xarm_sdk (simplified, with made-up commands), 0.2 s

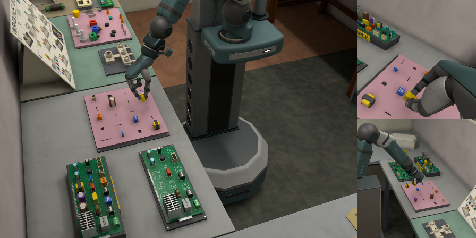R 296 -454 96, 30 7 -95, 0 -100 -7, 1, tips 15 35 124, 16 56 125, 6 45 63. Base. Camera 1309 -652 909, -71 23 -67, 31 95 0
arm.set_servo_cartesian([296.0, -454.2, 95.6, -175.8, -17.6, -1.0])
arm.set_gripper_position(8)
arm.move_thumb(15.4, 34.8, 124.0)
arm.move_index(16.3, 56.3, 125.4)
arm.move_middle(6.5, 45.2, 63.5)
base.move(0.0, 0.0, 0.0)

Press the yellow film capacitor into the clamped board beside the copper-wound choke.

arm.set_servo_cartesian([296.5, -454.4, 95.7, -175.8, -17.5, -1.1])
arm.set_gripper_position(0)
arm.move_thumb(16.2, 46.0, 120.3)
arm.move_index(18.0, 45.4, 121.6)
arm.move_middle(6.5, 45.1, 63.3)
